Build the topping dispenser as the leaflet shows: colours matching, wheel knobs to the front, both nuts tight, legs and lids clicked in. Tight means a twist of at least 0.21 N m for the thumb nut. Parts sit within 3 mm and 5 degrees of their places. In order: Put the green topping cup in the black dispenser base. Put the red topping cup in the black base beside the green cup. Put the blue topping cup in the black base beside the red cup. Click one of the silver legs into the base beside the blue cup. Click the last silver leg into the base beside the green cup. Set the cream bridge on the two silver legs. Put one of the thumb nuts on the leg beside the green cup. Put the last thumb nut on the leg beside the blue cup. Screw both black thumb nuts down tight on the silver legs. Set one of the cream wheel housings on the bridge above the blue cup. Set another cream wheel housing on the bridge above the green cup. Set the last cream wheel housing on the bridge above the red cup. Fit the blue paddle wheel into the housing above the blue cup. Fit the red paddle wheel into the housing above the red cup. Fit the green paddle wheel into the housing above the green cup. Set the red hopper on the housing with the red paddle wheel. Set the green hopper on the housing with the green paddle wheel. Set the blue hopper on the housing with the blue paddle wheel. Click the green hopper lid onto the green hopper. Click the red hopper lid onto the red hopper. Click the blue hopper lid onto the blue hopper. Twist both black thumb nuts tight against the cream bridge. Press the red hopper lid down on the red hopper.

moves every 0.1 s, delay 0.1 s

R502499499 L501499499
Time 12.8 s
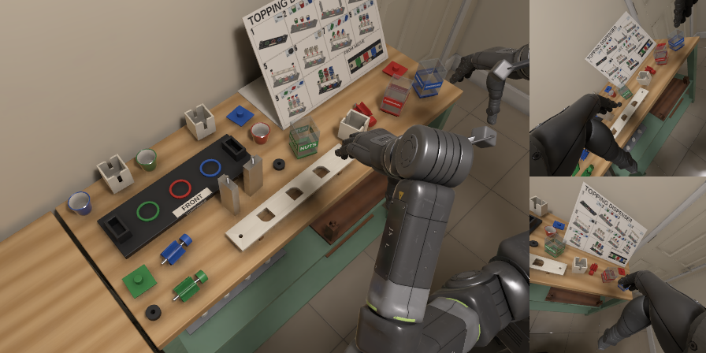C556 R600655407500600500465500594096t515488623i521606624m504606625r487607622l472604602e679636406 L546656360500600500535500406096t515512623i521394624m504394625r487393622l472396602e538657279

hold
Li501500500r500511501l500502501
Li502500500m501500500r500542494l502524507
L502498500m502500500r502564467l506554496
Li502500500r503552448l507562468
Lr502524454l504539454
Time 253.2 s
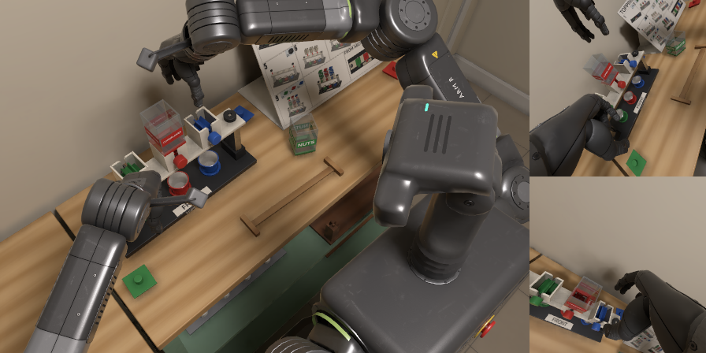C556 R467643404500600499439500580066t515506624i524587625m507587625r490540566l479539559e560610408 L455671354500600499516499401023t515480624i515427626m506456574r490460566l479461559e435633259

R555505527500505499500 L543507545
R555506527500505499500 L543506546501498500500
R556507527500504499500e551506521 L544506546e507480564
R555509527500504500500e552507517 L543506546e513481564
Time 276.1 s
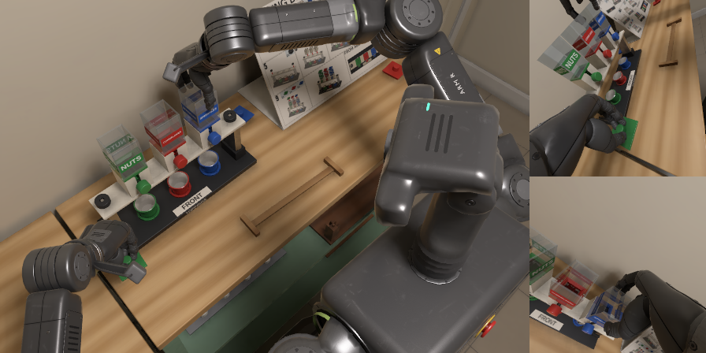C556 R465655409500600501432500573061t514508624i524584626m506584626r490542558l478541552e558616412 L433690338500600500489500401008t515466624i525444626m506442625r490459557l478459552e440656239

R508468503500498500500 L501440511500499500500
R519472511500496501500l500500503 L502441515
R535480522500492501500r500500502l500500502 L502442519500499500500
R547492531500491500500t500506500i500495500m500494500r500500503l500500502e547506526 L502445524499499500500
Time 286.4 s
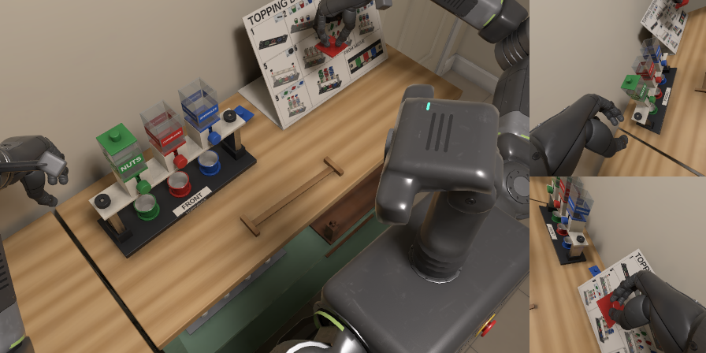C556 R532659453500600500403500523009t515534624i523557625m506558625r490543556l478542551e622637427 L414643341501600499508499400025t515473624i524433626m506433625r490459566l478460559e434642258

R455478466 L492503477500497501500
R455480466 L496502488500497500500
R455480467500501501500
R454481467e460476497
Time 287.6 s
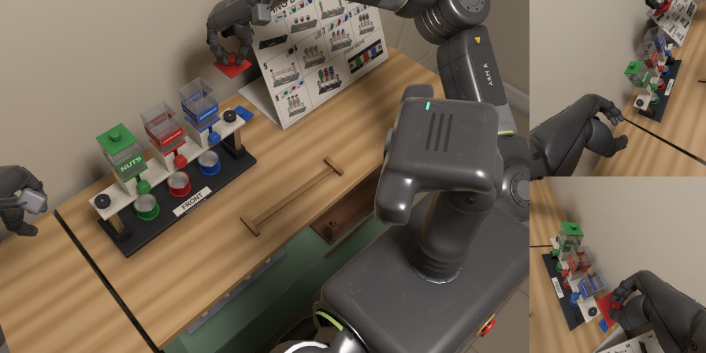C556 R480639416500600499403500526009t515534624i523557625m506558625r490543556l478542551e578616420 L411644333500600500513500401024t515473624i524433626m506433625r490460566l479461560e435643254

R454491465
R453494465500501501500e452492468
R455498466500501501500e456494466
R460506470500502501500
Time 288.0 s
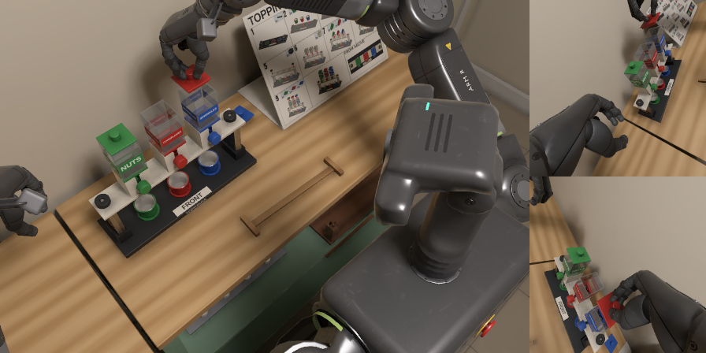C556 R460636401500600499404501527009t515534624i523557625m506558625r490543556l478542551e555611406 L411644333500600500513500401024t515473624i524433626m506433625r490460566l479461560e435643254

R469514477
R482520487
R494519495
R501512500
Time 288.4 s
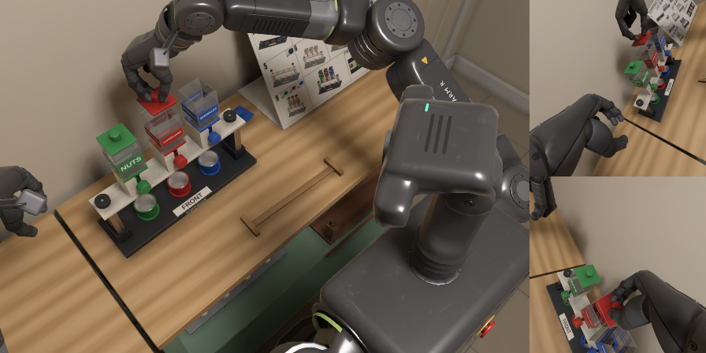C556 R449641393500600499404501528009t515534624i523557625m506558625r490543556l478542551e547613401 L411644333500600500513500401024t515473624i524433626m506433625r490460566l479461560e435643254

hold
Rt500519493i498492497m500488494
hold
hold
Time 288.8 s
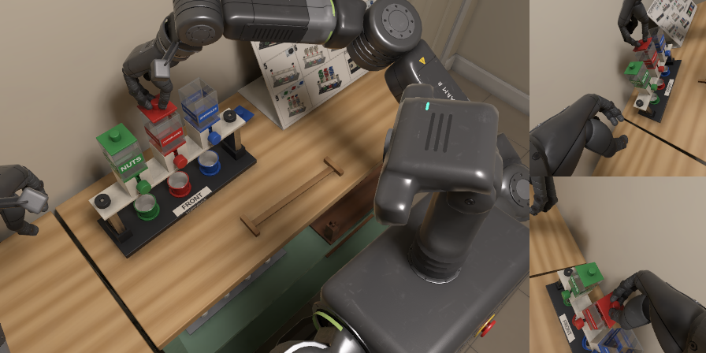C556 R449644393500600499404500529009t515534624i523557625m506558625r490543556l478542551e548615402 L411644333500600500513500401024t515473624i524433626m506433625r490460566l479461560e435643254

hold
hold
hold
hold
R503499500 L502498500
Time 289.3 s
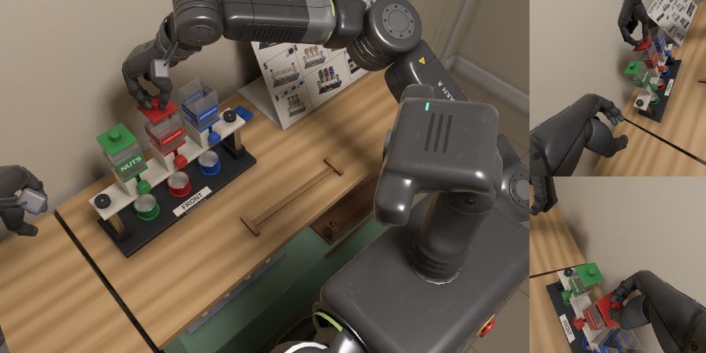C556 R448644393500600499404500528009t515534624i523557625m507558625r490543556l478542551e548615402 L411644333500600500513500401024t515473624i524433626m506433625r490460566l479461560e435643254

R504499500 L503498501
hold
hold
hold
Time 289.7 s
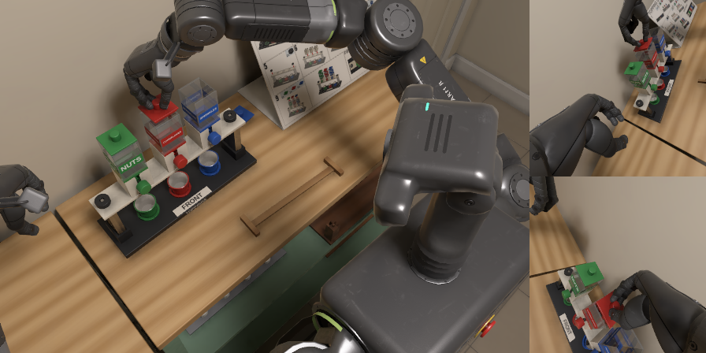C556 R449644393500600499404500528009t515534624i523557625m507558625r490543556l478542551e548615403 L411644334500600500513500401024t515473624i524433626m506433625r490460566l479461560e435643254

R501499500498501500500
R501500501496502500500
R502501501495502500500
R502501501495502500500
R502502501496501500500
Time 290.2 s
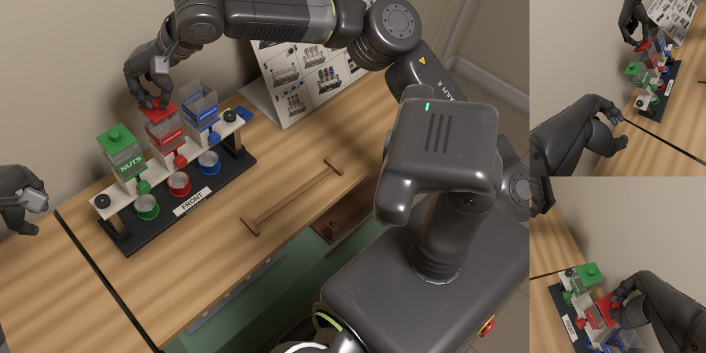C556 R449645393500600494405502530009t515534624i523557625m507558625r490543556l478542551e548616404 L411644334500600500513500401024t515473624i524433626m506433625r490460566l479461560e435643254

R502503501
R502502502
R502501503501500500500
R502501502503500500500
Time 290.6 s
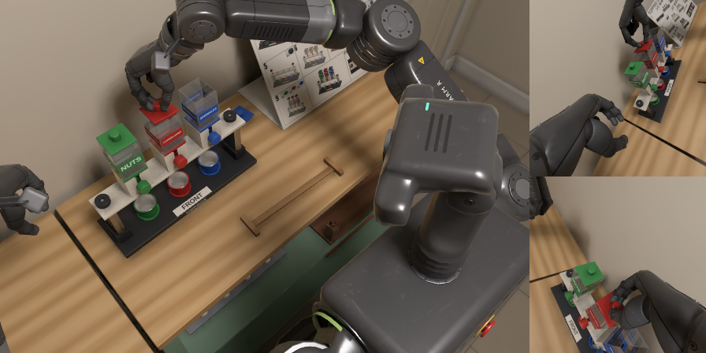C556 R449646394500600492405503531009t515534624i523557625m507558625r490543556l478542551e548617404 L411644334500600500513500401024t515473624i524433626m506433625r490460566l479461560e435643254

R502502499506500500500
R501502497507500500500
R501503495506500500500
hold
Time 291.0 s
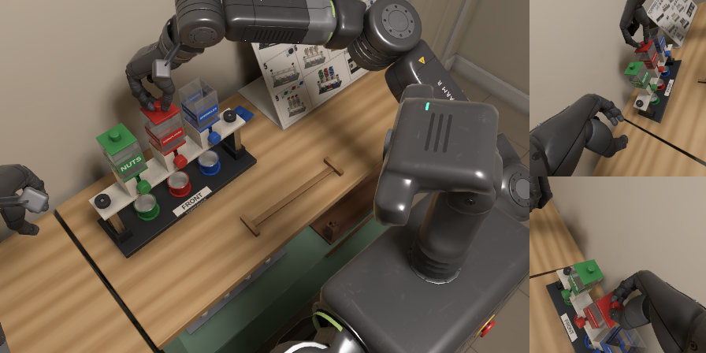C556 R449647394500600498405501531009t515534624i523557625m507558625r490543556l478542551e548616404 L411644334500600500513500401024t515473624i524433626m506433625r490460566l479461560e435643254

L502499500
hold
hold
hold
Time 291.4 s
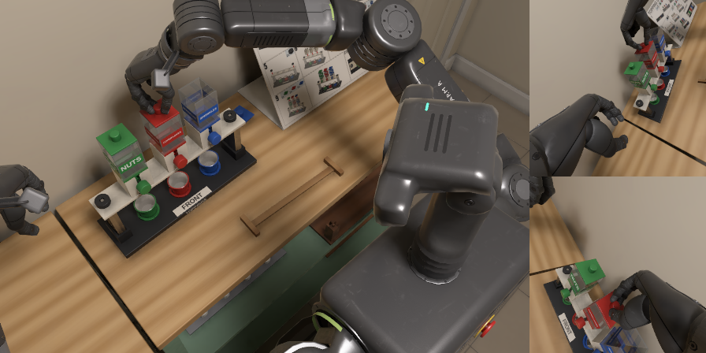C556 R449647394500600500405500531009t515534624i523557625m507558625r490543556l478542551e548615403 L411644334500600500513500401024t515473624i524433626m506433625r490460566l479461560e435643254

R502504499
R502509499
R502514500t502519493i499493497m499487493
R502517500
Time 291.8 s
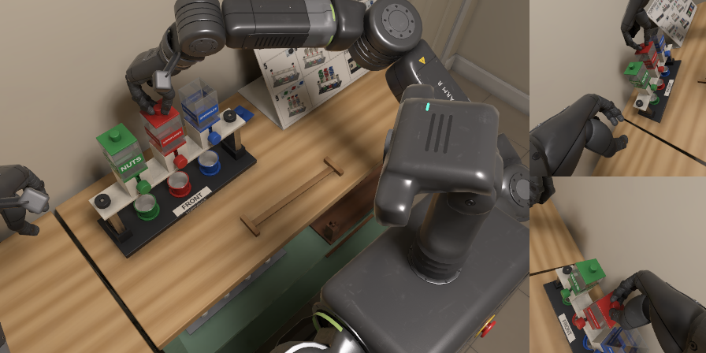C556 R449648393499600501405499531009t515534624i523557625m507559625r490543556l478542551e548616404 L411644333500600500513500401024t515473624i524433626m506433625r490460566l479461560e435643254

R502517500t502520493i499491497m499490496e499504502
R501517500e499503501
hold
R501516500
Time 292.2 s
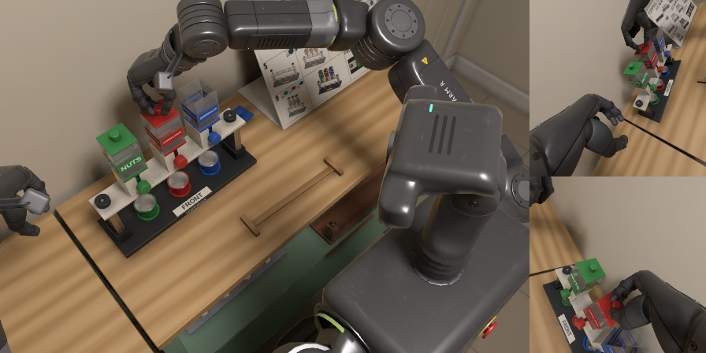C556 R449648394498600500405498531009t515535624i524557625m507560625r490543556l478542551e549616404 L412644333500600500513500401024t515473624i524433626m506433625r490460566l479461560e435643254

R501510500
R501504500
R501499500
R501494500
R502493499
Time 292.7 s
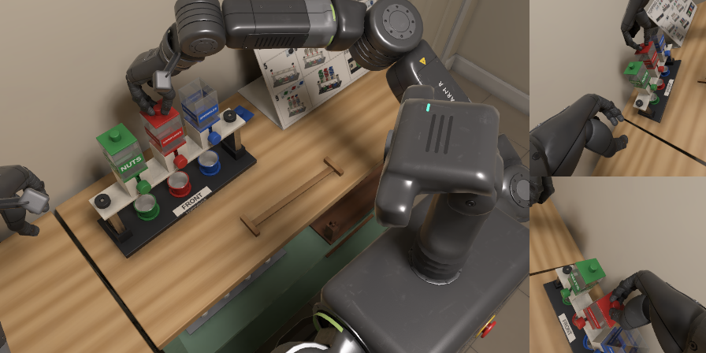C556 R449648394500600500405500531009t515534624i524556625m507559625r490543556l478542551e548615404 L411644334500600500513500401024t515473624i524433626m506433625r490460566l479461560e435643254

hold
hold
hold
hold
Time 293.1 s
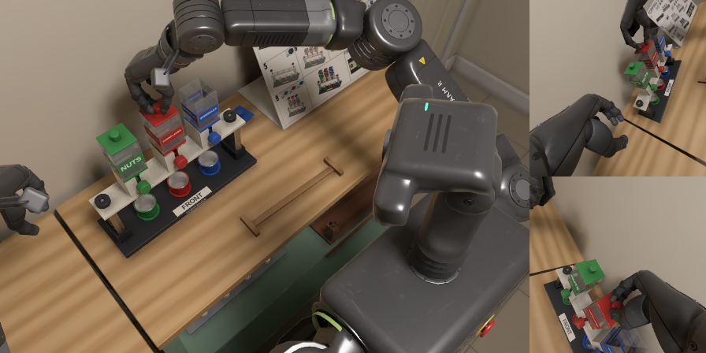C556 R449647393500600500405500531009t515534624i524556625m507559625r490543556l478542551e548615403 L411644334500600500513500401024t515473624i524433626m506433625r490460566l479461560e435643254

hold
R502501501
R502504501t501515495i498494498m499492497
Rt500505499i499498499m500497499
Rt500499500i500501500m500501500
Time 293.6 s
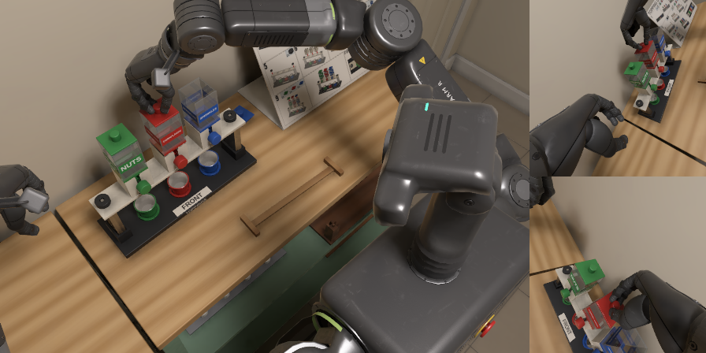C556 R449647394500600500405500531009t515534624i524557625m507559625r490543556l478542551e548615403 L411644334500600500513500401024t515473624i524433626m506433625r490460566l479461560e435643254

Rt500499500i500501500
Rt500499500i500502500m500502500
Rt500498500i500502500m500502500
Rt500495500i500507500m500506500r500499501l500499501
Rt500494500i500508500m500506500r500500503l500500503
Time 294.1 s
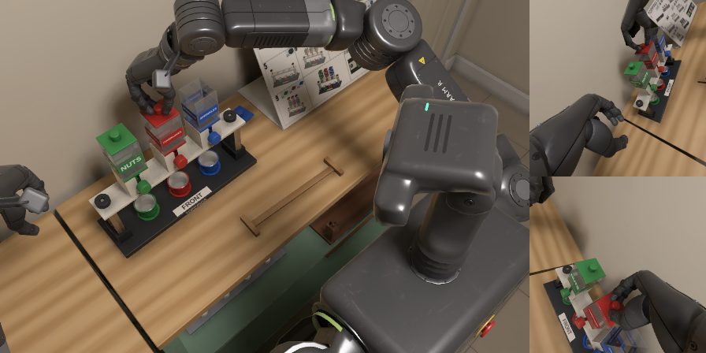C556 R449648394500600500405500531017t515530625i524561625m507563625r490543556l478542551e548615404 L411644334500600500513500401024t515473624i524433626m506433625r490460566l479461560e435643254

Rt500496500m500504500r500499504l500499504
Rt500499500i499503500r500497505l501497504
Rr500498506l501498505
Rr500500504l501499503
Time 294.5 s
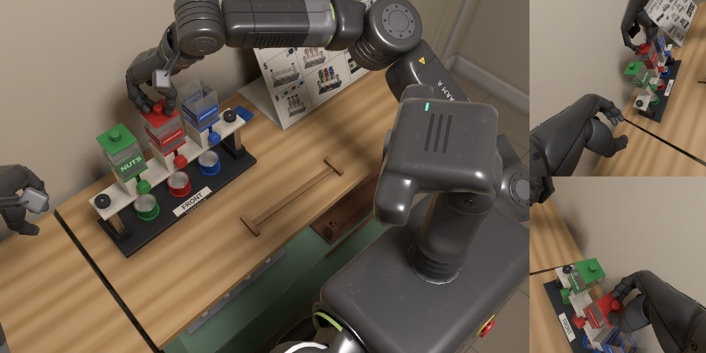C556 R449648394500600500405500531025t515527625i524567625m507567625r490540562l478539556e548615404 L411644334500600500513500401024t515473624i524433626m506433625r490460566l479461560e435643254

Rr500501503
Rr500500502l500500502
R502498500
R502490500
R502482501501499500500r500499501
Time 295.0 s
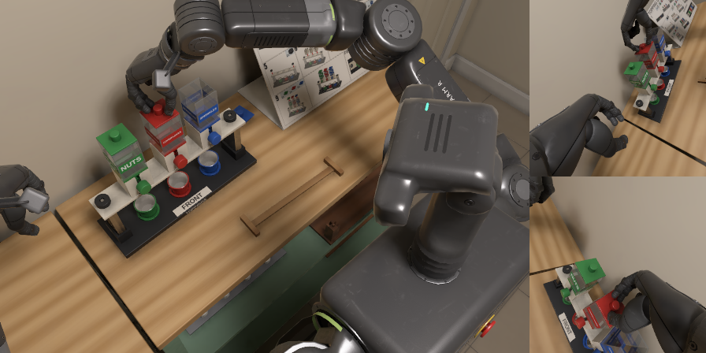C556 R449648394500600500405500531025t515527625i523567625m507567625r490541565l478539560e548615403 L411644334500600500513500401024t515473624i524433626m506433625r490460566l479461560e435643254

R505478506503497499500
R511482515507494498500
R519489529510492498500e515495509
R525495542512490498500e522498517
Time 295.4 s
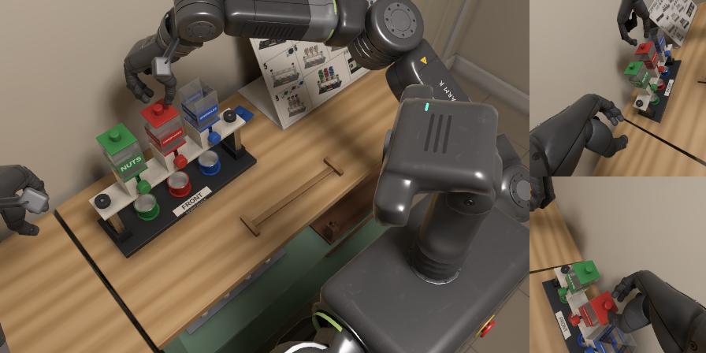C556 R451641397502600506404500526025t515527625i523567625m507567625r490540566l478539560e550613403 L411644333500600500513500401024t515473624i524433626m506433625r490460566l479461560e435643254

R529502548512490498500e526502522
R530506549511491498500e527507524
R530511548510492498500e528509524
R529514547509492498500
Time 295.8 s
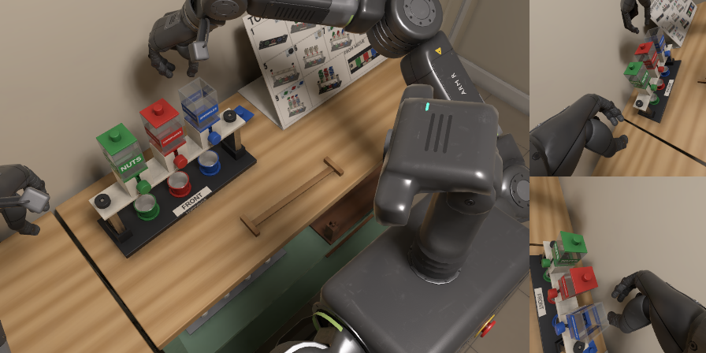C556 R461642416503598521401500514025t515527625i523567625m507567625r490540566l478539560e561615413 L411644334500600500513500401024t515473624i524433626m506433625r490460566l479461560e435643254

R528518545509492499500
R528521545509492499500
R527525544509493500500
R526530542510493500500e530517518
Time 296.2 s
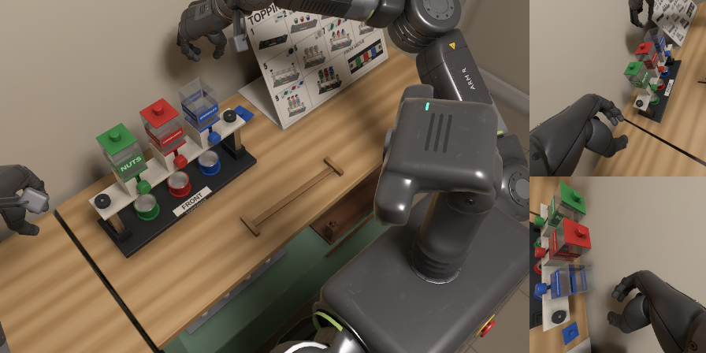C556 R471649434501594533400500504025t515527625i523567625m507567625r490540566l478539560e572621421 L411644334500600500513500401024t515473624i524433626m506433625r490460566l479461560e435643254

R524536537510492500500
R522539532510492500500
R517543524509493500500
R512541517508494501500
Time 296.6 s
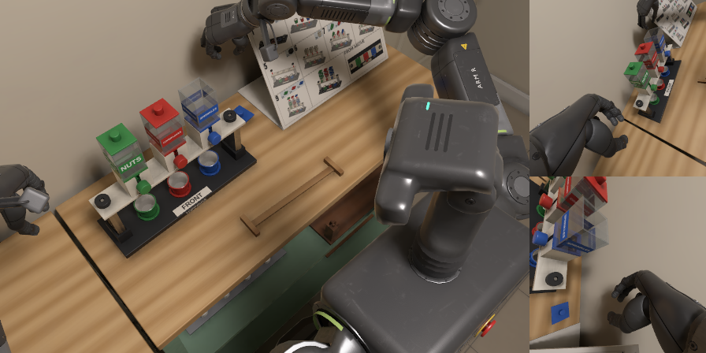C556 R479663448497589545400500494025t515527625i523567625m507567625r490540566l478539560e583629427 L411644334500600500513500401024t515473624i524433626m506433625r490460566l479461560e435643254

R507534509
R504524504502498500500
R502513501
hold
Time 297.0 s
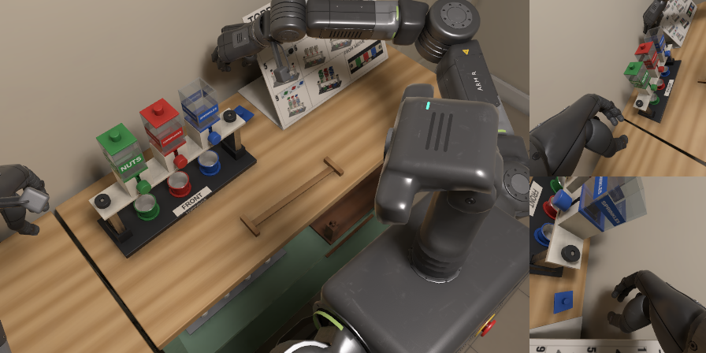C556 R481675452495587550401500489025t515527625i523567625m507567625r490540566l478539560e586634429 L411644334500600500513500401024t515473624i524433626m506433625r490460566l479461560e435643254

hold
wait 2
Rt500496501i500505502m499496498
Rt500484502i498518502m498484486
Rt500471501i494530500m499479469
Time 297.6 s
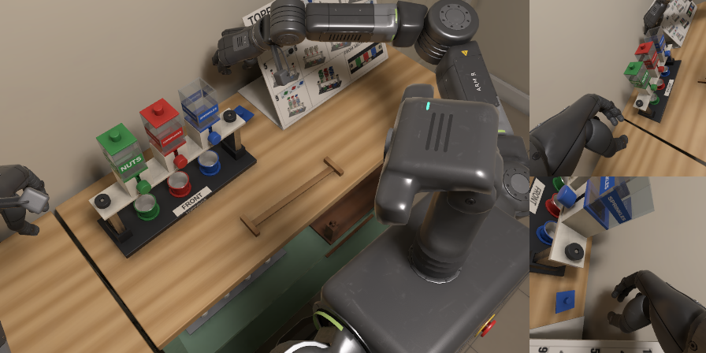C556 R481676452495587550401501489026t515526625i524568626m507566625r490540566l478539560e586635429 L411644334500600500513500401024t515473624i524433626m506433625r490460566l479461560e435643254

Rt500467498i493532497m500481459
Rt501475496i494522496m501491467
Rt500487497m501499481
Rm500500491
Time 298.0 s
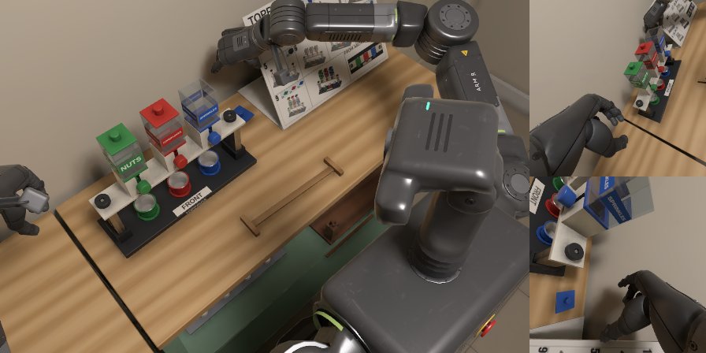C556 R481676452495587550401501489068t515491624i516605624m506543581r490540566l478539560e586635429 L411644334500600500513500401024t515473624i524433626m506433625r490460566l479461560e435643254

Ri499500500m500501496
Rt500506501i499497501m500500498
Rt500511501i499492502
Rt500513501i500489502
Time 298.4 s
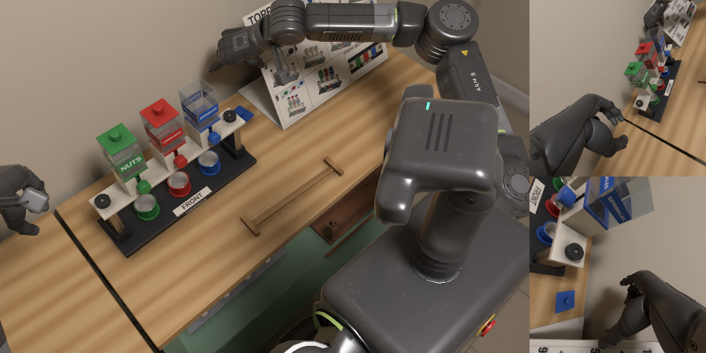C556 R481676452495587550401501489070t515489623i515605624m506544575r490540566l478539560e586635429 L411644334500600500513500401024t515473624i524433626m506433625r490460566l479461560e435643254

Rt500513500i500488501
Rt500512500i500489500
Rt500513500i500490500
Rt500514500i500490500
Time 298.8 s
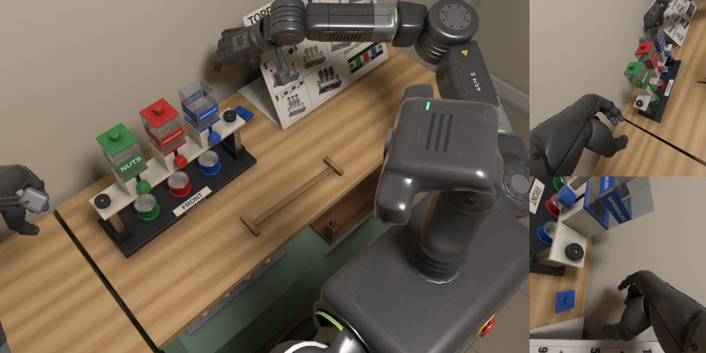C556 R481676452495587550401501489044t515507624i515589626m506543575r490540566l478539560e586635429 L411644334500600500513500401024t515473624i524433626m506433625r490460566l479461560e435643254

Rt500513500i500490500
Rt500510500i500490500
Rt500507500i500489500
Rt500501500i500494500
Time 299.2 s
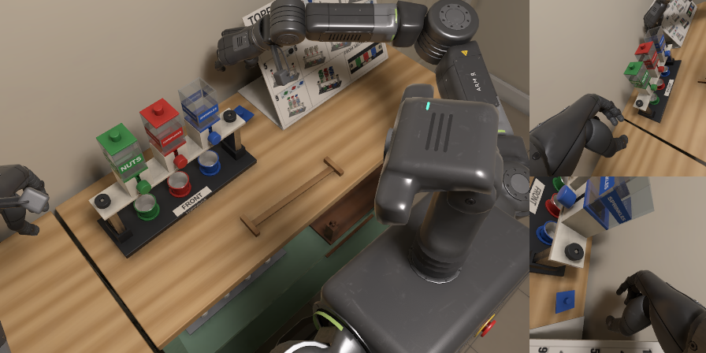C556 R481676452495587550401501489025t515521624i515578626m506543575r490540566l478539560e586635429 L411644334500600500513500401024t515473624i524433626m506433625r490460566l479461560e435643254

hold
Rt501505499i501493499m500500499r500500499l501500499
Rt500501500i500497500r500501500l501500500
Rt500505499i500493498r500500499l500500499
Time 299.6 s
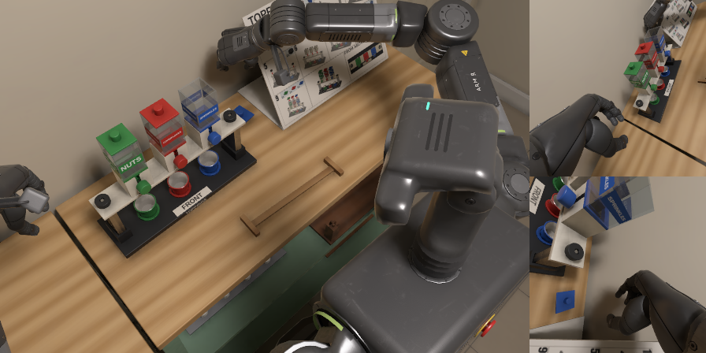C556 R481676452495587550401501489017t515525624i516570626m506543574r490540566l479539559e586635429 L411644334500600500513500401024t515473624i524433626m506433625r490460566l479461560e435643254

Rt499499500i499501500m500500501r500500501l500500501
Rt500499500m500500501l500500501
Rl500500501
hold
Rr500500499l500500499
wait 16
R502500500
R502507499e500499500
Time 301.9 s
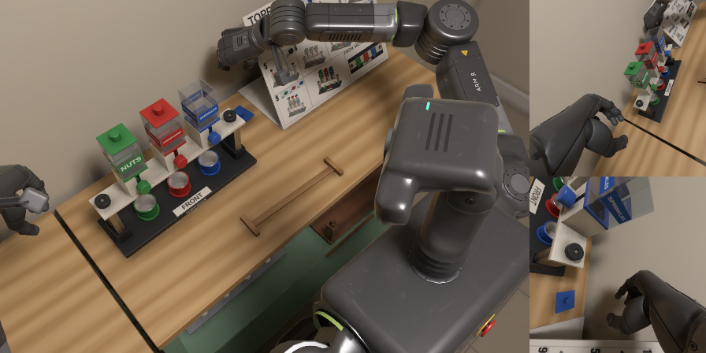C556 R481676452495587550401501489017t515524624i515570625m506543574r490540566l478539559e586635429 L411644334500600500513500401024t515473624i524433626m506433625r490460566l479461560e435643254

R502517499
R502527499500500501500
R502534500
R501536500
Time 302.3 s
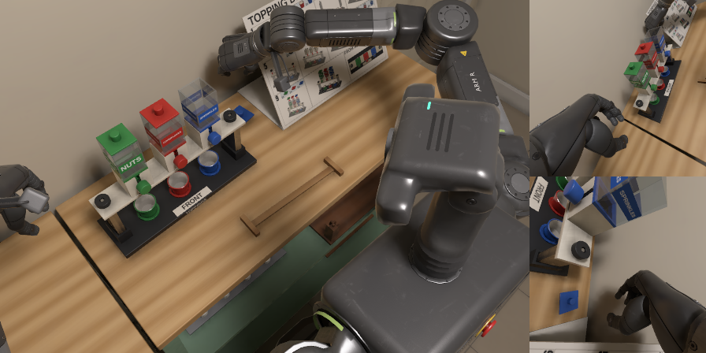C556 R481682452495587550401500489017t515524624i515570625m506543574r490540566l478539559e586636430 L411644334500600500513500401024t515473624i524433626m506433625r490460566l479461560e435643254

R501537500
R501537499
R502537499e497515502
R502536500
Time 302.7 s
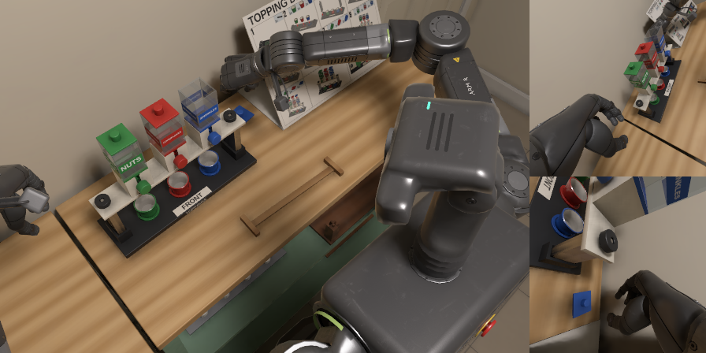C556 R481698452494587550401500489017t515524624i515570625m506543574r490540566l478539559e585645431 L411644334500600500513500401024t515473624i524433626m506433625r490460566l479461560e435643254

R501534500
R501529500
R501523500t500502500i500497500
R502518500t500504500i500495500
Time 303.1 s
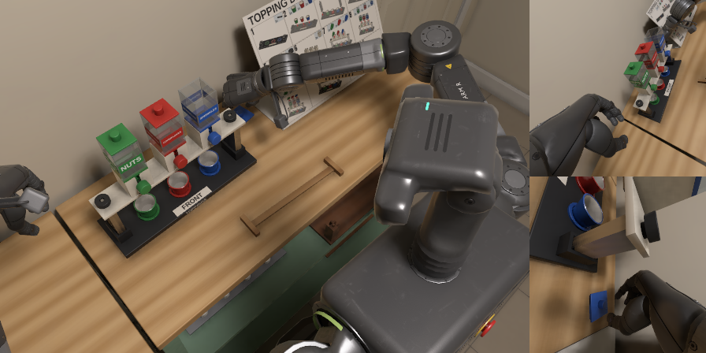C556 R481710452494587550401500489017t515524624i515570625m506543574r490540566l478539559e584651432 L411644334500600500513500401024t515473624i524433626m506433625r490460566l479461560e435643254

R502514499i500495500
R501508499t500504500i500494500
R501503500t500503500i501494500
Rt500503500i501494500
